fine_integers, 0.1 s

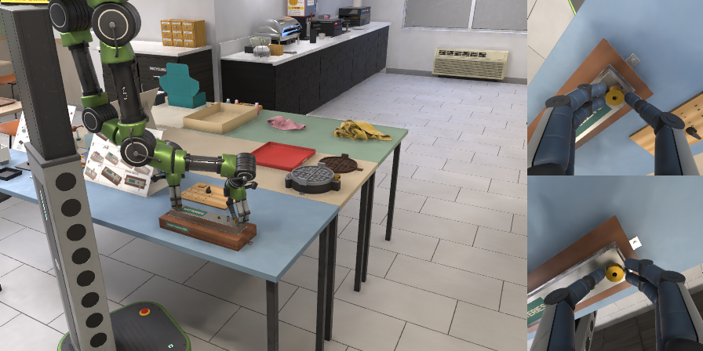R 383 -335 91, 1 -1 -100, -3 -100 1, 27, tips 0 -23 145, 12 21 146, -12 21 147. L 271 -78 90, 1 -1 -100, 44 90 0, 25, tips 0 22 145, 12 -21 146, -12 -21 147. Base. Camera -406 -1579 902, 54 74 -40, 80 -60 -2
38336,-33472,9146,31327,-512,209,2684,0,-2255,14497,1152,2133,14637,-1152,2146,14667,27102,-7766,9006,7005,30493,-63,2531,0,2181,14550,1152,-2062,14619,-1151,-2058,14667,0,0,0

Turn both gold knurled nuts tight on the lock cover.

38243,-33459,9132,31369,921,-22,2049,0,-2103,14506,1151,1733,14637,-1151,1646,14666,27026,-7649,9054,5720,30878,20,1904,0,1730,14547,1151,-1662,14658,-1151,-1729,14713,12,-12,-2
